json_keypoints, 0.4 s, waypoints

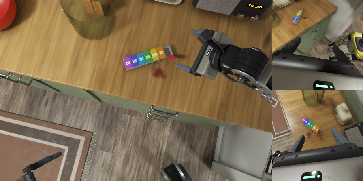R 526 -323 1140, 62 18 -76, 53 -81 24, 91. L 401 137 1155, 0 -78 -63, -99 10 -13, 110. Camera 400 -83 1808, 15 -8 -99, -52 -85 -1
{"right": {"points": [451.6, -344.8, 1230.8, 496.8, -277.7, 1126.3, 555.8, -367.8, 1152.8]}, "left": {"points": [400.1, 230.2, 1230.3, 336.5, 143.0, 1146.7, 464.9, 130.6, 1163.1]}}

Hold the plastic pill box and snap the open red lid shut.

{"right": {"points": [550.0, -346.2, 1169.5, 542.7, -283.6, 1056.3, 628.5, -329.6, 1067.7]}, "left": {"points": [400.4, 230.5, 1230.1, 336.7, 143.3, 1146.7, 465.1, 130.8, 1163.0]}}
